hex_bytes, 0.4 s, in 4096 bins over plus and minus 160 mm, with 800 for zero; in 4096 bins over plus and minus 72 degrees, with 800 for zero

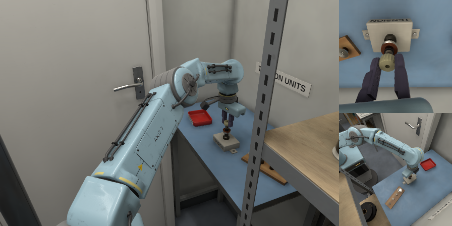R 192 505 826, 0 100 -1, -52 0 86, 23. Camera 609, -2 49 87, 100 5 0

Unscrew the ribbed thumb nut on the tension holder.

86B7CB7FF8028012AFFF8
